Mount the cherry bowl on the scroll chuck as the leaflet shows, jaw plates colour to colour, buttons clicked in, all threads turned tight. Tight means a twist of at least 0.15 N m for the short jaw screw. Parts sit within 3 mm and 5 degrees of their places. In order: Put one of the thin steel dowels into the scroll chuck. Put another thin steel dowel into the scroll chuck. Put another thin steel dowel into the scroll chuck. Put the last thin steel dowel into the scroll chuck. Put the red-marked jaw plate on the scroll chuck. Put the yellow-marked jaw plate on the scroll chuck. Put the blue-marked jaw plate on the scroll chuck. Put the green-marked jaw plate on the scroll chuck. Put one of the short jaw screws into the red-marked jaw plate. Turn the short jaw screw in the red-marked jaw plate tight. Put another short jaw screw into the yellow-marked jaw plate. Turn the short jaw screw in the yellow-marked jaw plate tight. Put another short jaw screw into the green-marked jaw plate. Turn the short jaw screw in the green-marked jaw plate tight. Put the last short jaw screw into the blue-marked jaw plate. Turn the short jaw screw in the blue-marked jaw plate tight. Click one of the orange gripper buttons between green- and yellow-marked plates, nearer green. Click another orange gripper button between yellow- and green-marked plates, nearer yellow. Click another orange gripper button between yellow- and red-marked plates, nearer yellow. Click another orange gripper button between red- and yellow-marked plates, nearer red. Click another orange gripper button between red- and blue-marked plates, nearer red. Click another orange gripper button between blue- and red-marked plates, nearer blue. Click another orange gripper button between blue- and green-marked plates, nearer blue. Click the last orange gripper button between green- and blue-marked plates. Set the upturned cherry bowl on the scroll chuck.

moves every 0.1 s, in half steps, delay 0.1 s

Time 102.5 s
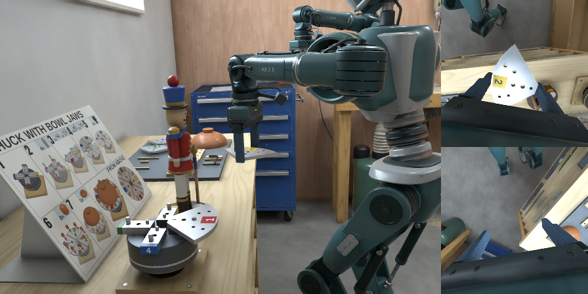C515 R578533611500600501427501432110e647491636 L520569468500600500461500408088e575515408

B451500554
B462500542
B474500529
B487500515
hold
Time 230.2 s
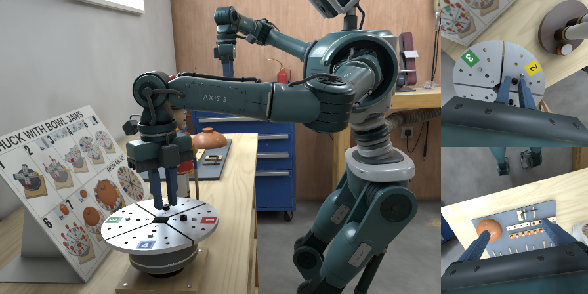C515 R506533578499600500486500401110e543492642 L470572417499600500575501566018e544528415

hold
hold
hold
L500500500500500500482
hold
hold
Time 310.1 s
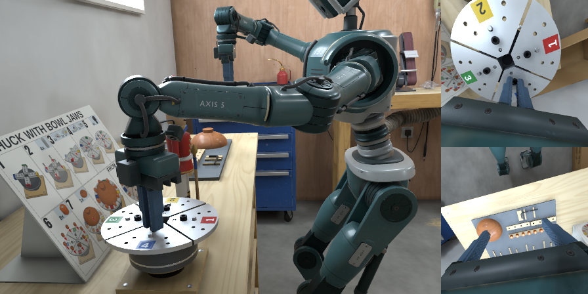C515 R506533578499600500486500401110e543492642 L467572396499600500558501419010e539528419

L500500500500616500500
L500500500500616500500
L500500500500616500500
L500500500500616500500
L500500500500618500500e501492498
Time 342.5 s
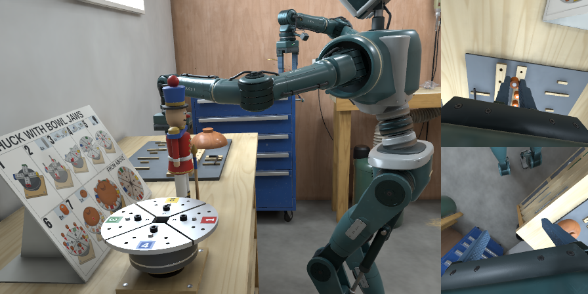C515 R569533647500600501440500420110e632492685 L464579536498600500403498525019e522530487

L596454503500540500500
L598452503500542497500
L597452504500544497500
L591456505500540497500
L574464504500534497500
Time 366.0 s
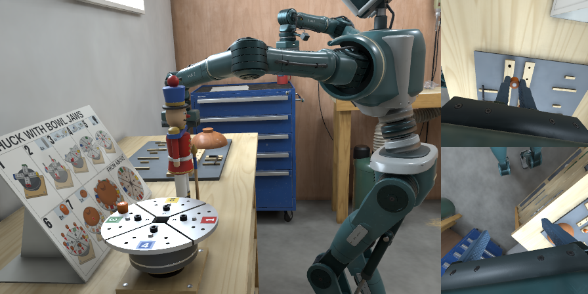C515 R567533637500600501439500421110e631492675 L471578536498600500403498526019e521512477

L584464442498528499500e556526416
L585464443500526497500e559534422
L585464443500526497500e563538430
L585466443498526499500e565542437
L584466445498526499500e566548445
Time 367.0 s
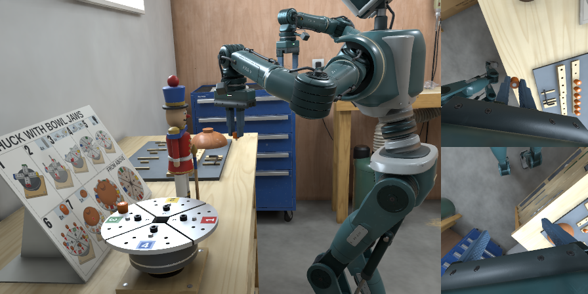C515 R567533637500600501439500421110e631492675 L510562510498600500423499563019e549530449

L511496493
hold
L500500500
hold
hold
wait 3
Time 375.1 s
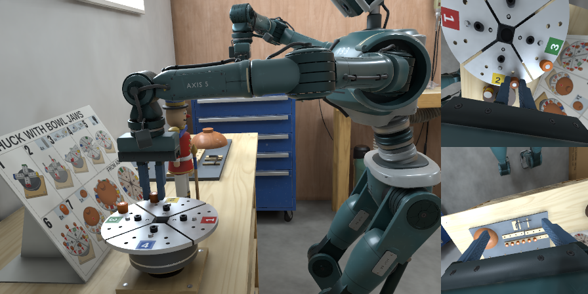C515 R518533566499600500487500401110e554492630 L462572428498600500401498512019e537515419

hold
L501516498
L501508498
L501502498
L501498498
L501496498
hold
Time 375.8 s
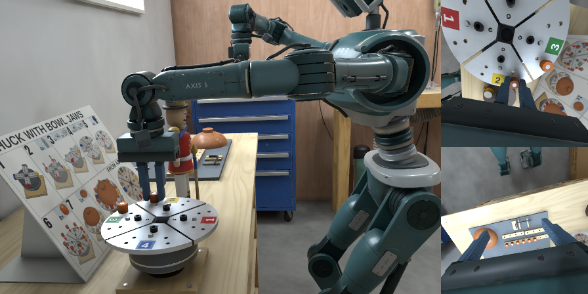C515 R518533565500600500487500401110e554492630 L462572428499600500401499512019e537515419

hold
L501496498498500499511
hold
hold
hold
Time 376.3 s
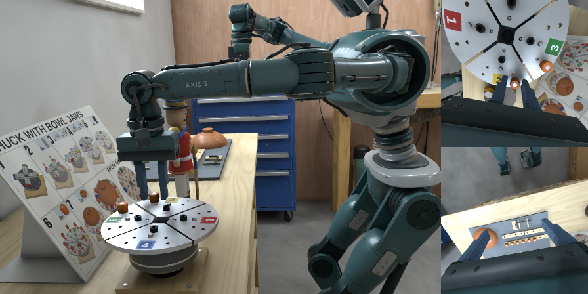C515 R518533565499600500487500401110e554492630 L463572428500600500401500512030e537515419

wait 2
L500484500
L504468501502500501503
L520466501
L542478499500502500500e540486463
L572488497e561492444
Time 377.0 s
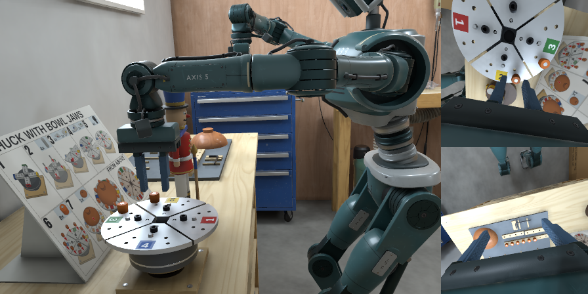C515 R518533565500600500487500401110e554492630 L465567428499600500401499512033e541513415

L598494497500502500500e581500432
L612496496500502500500
L615496496
L616496497501502498500
L616498497
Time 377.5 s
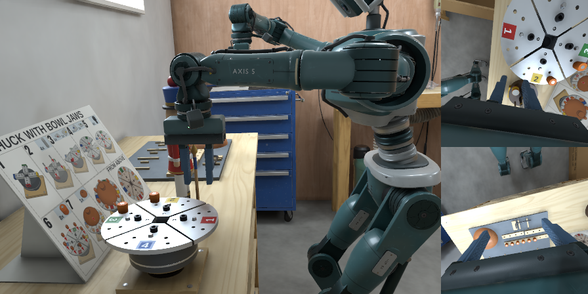C515 R518533565500600500487500401110e554492630 L491565427498600500401499514033e565516399

L615498498501502498500
L616500497500504497500
L613500497
L606500496
L588500497501502498500e578536496
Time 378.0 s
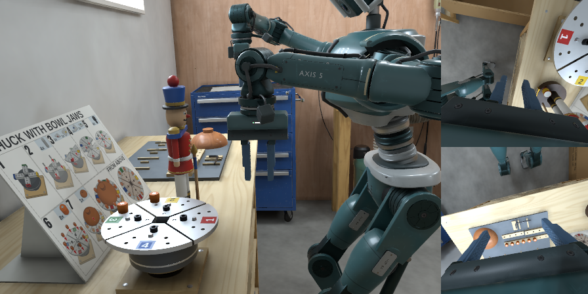C515 R518533565500600500487500401110e554492630 L523565427499600500401499516033e590524393

L567500498
L540500499
L523500498
hold
L503500500
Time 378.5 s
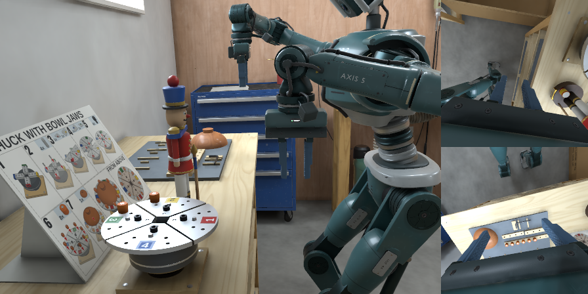C515 R518533565500600500487500401110e554492630 L534565426499600500401499517033e599528393

hold
hold
B500498496
B501492485
B502483469
B503475455
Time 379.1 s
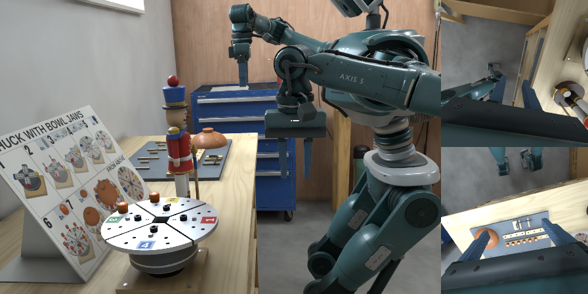C515 R519533569499600501485501401110e558492635 L531565430499600501402499519033e593528397

B504470447
B504469444
B504471447
B503475455
B502482468
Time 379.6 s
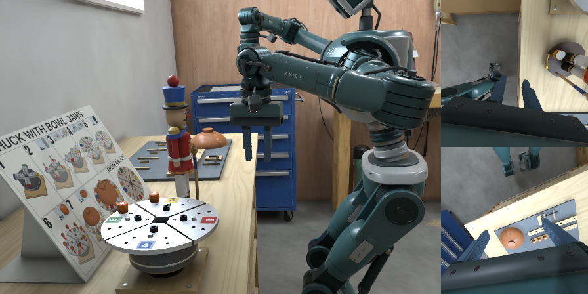C515 R529533602500600500466500406110e580492659 L515565463500600500407500537033e570528418

B501492484
hold
hold
hold
hold
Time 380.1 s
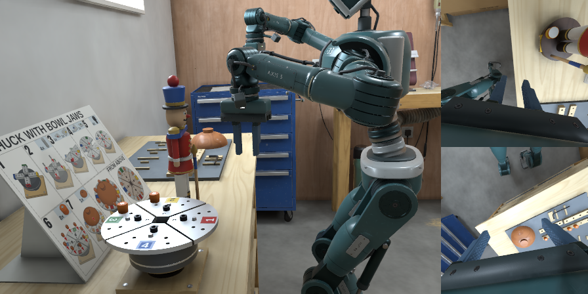C515 R532533608500600501463500407110e584492662 L513565470500600500409499541033e567528422

hold
hold
L491504514500498500500
L479506532500496500500
L464512553500494500500
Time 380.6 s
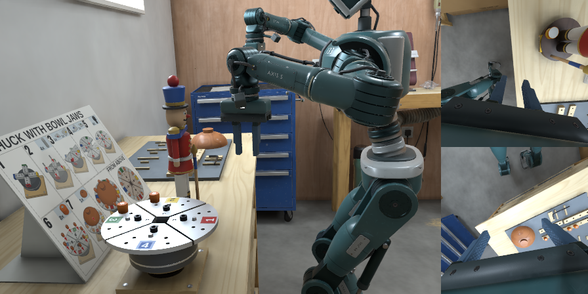C515 R533533609500600501463500407110e584492662 L512565472499600500409499540033e564527422

L453516570500494500500
L446518585500492500500
L442520590500490500500
L442520590500490500500
L442520590502490501500
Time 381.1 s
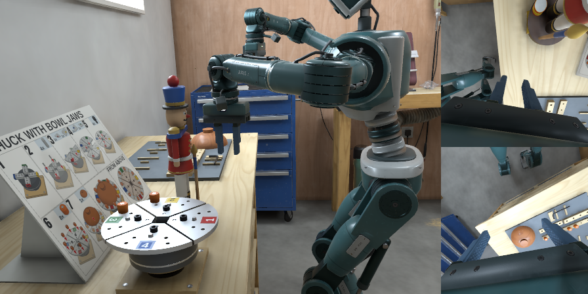C515 R533533609500600501462500407110e584492662 L499570492500600500406500534033e540518433

L441518591502492501500e417472569
L442518590502492501500e424476574
L439518590500490503500e429482581
L442520590502490501500e433490588
L442520590500490500500
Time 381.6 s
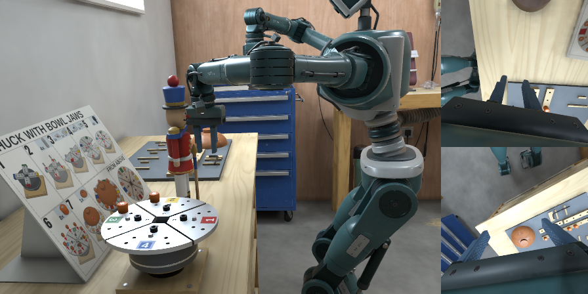C515 R533533609500600501462500407110e584492662 L483575515500600500403500526033e520513453

L441518588502490501500
L441520588500492503500
L441520588500492503500
L442520590502490501500
L443518585502490501500e475510606
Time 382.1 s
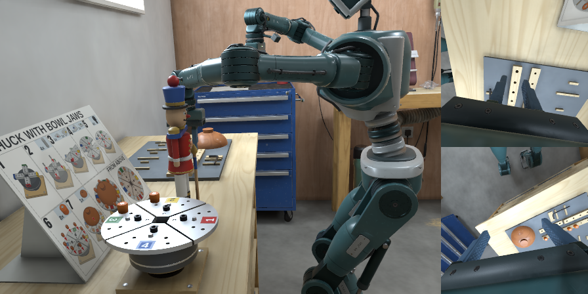C515 R533533609500600501463500407110e584492662 L468580539499600500402499518033e508515479

L450518573500492500500
L460516558500494500500
L477522535
L487528515
L495524503500500503500
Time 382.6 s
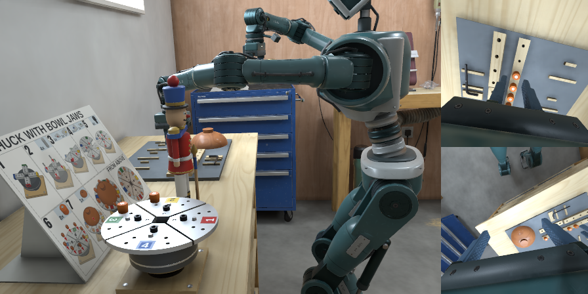C515 R533533609500600501463500407110e584492662 L458586554500600500401500512033e506519497

L499516502
hold
hold
hold
hold
hold
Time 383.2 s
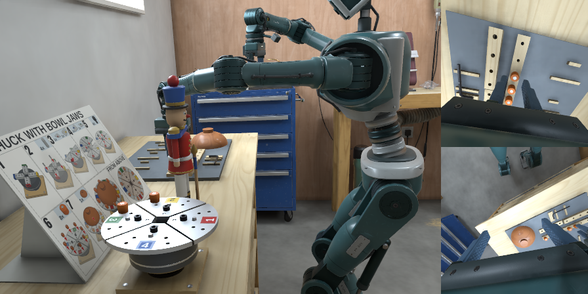C515 R533533609500600501463500407110e584492662 L458588554499600500401499512033e506520497

hold
hold
L498500499
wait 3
Re500492503 L500510497
L499522494
L500526497
L500524500
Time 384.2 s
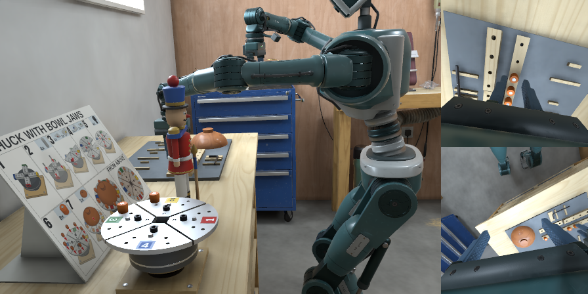C515 R533533609500600501463500407110e584491662 L458591553499600500401499512033e506521498

L499514502
L500510500
hold
hold
L498500499500500500467
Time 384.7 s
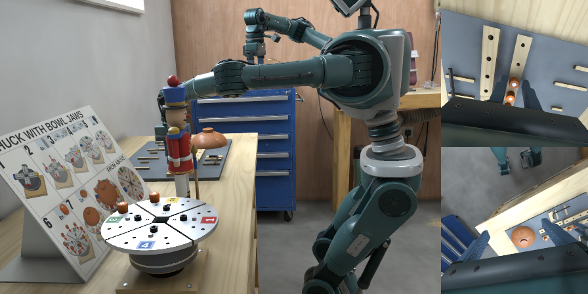C515 R533533609500600501463500407110e584491662 L457594554499600500401499512033e506523498

hold
hold
hold
L500500500
hold
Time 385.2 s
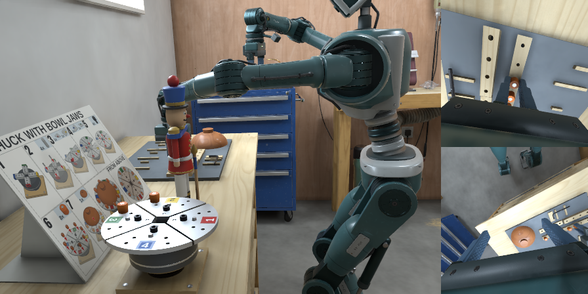C515 R533533609500600501463500407110e584491662 L457594553499600500401499512019e506523498

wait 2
L500482500
L500466500
L503454497
L509454489
L520462470
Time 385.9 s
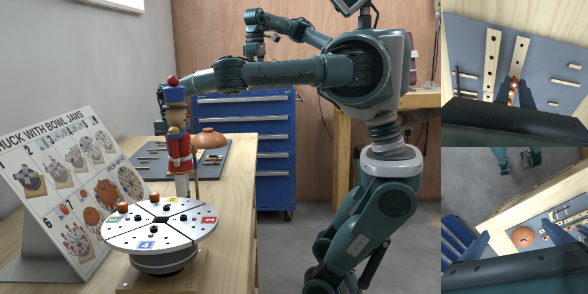C515 R533533609500600501463500407110e584491662 L458587553499600501401499512019e506519495

L532476448500502500500e506472433
L544480427500506500500
L555480413501506498500
L560480404501506498500
L561480403498506499500
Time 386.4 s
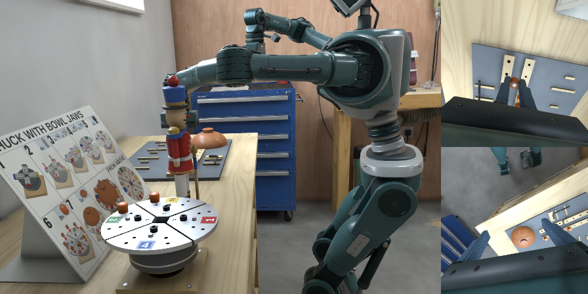C515 R533533609500600500463500407110e584491662 L468580536498600501401498516019e511513471

L561478403498506499500
L562480406498506499500e556492403
L560478404500506500500
L561478403500506500500
L563480401498506499500
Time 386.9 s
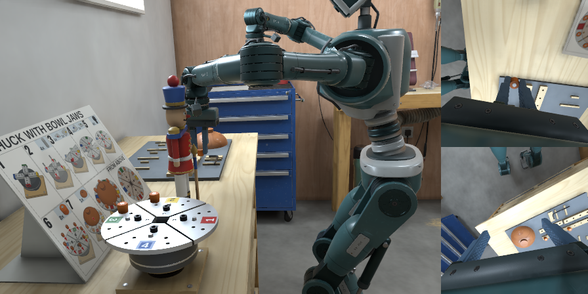C515 R533533609500600500463500407110e584491662 L484574512498600501402498521019e527513445

L561480403498506499500
L561478403498506499500
L561478403500506500500
L561478403500508500500
L559478403498508499500
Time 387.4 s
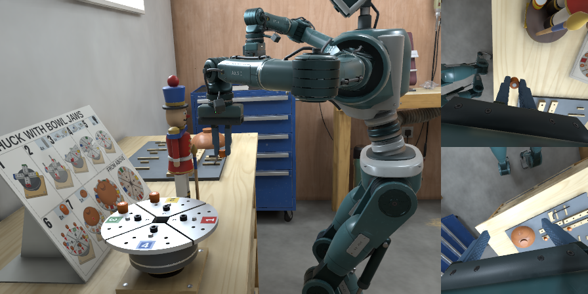C515 R533533609500600500463500407110e584491662 L501569487497600502404497526019e552521426

L560478402498506499500
L559480403498506499500e606548475
L557480405500506497500e601542484
L549482408e594518489
L522486412498500499500e570488493
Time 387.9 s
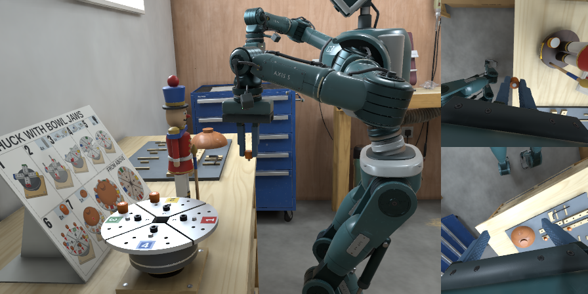C515 R533533609500600501462500407110e584491662 L517563460498600502405497532019e579530420

L491488420500496500500e537470496
L449492430500492500500e493458496
L419498434499488502500
L403502439499486502500
L399502438499486502500
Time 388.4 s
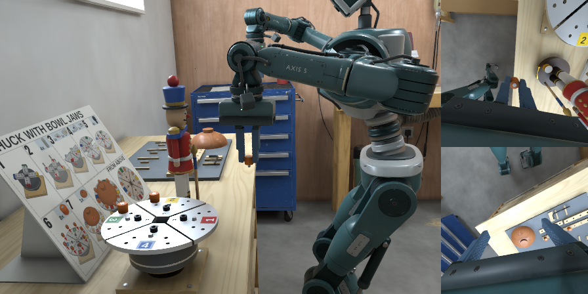C515 R533533609500600501463500407110e584491662 L507562443498600502403498526019e576523420

L400502439499486502500
L403504441499486502500
L417508450499486502500
L434514461499490502500
L459524474499494502500
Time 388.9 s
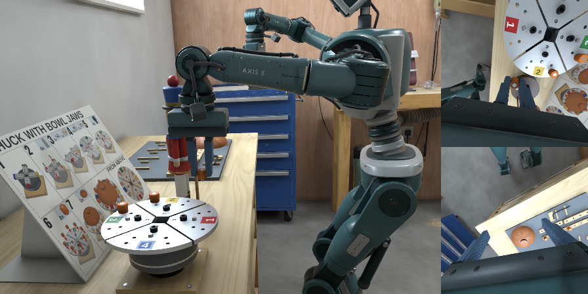C515 R532533609500600501463500407110e584491662 L484563428498600502401497514019e558520424

L479532488
L493528496
L498518499
L500508500
hold
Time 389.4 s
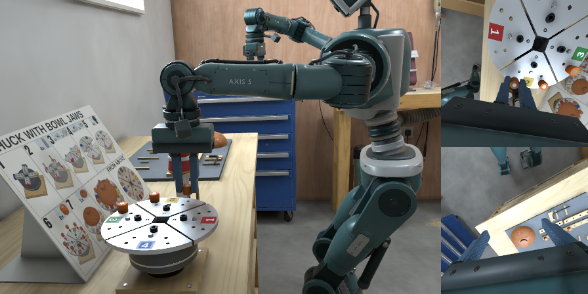C515 R533533609500600501462500407110e584491662 L480569426497600501401497512019e556520425

hold
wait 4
L502502501
L502504501
L500506500500498500500
L500506500
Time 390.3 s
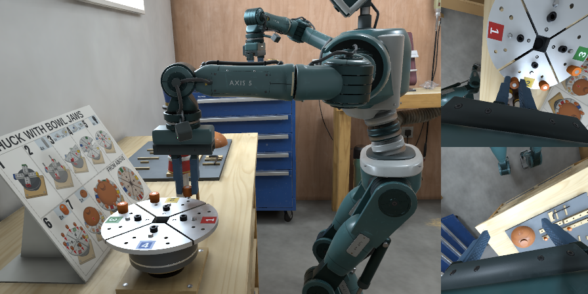C515 R533533609500600501463500407110e584491662 L480570426497600501401497512019e556520425

L499506502
L500506500
L500506500
L500508500
L500508500
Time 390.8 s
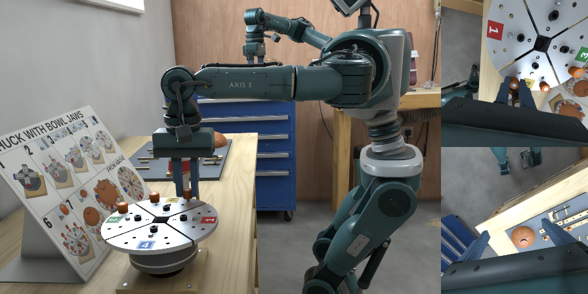C515 R533533609500600501463500407110e584491662 L479571426497600501401497511019e556520425

L500510500
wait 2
L500510500
L501512498
L501518498
L500524497
L500528497
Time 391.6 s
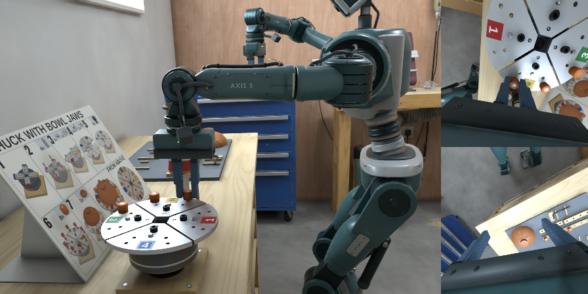C515 R533533609499600500463500407110e584491662 L479572426496600501401496511019e556520425

L500532497
hold
hold
hold
L501518498
